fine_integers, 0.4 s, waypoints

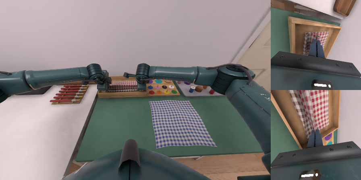R 590 -56 58, 58 -1 -82, 82 1 58, 2. L 593 161 59, 57 0 -82, 82 0 57, 2. Base. Camera 113 -4 437, 75 -3 -66, -4 -100 0
58995,-5583,5848,18604,18693,5839,195,59316,16077,5929,18768,18698,5957,192,0,0,0

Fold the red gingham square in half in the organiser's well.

58063,-5514,4991,18590,18698,5830,0,58420,16037,5092,18773,18690,5967,0,0,-4,0
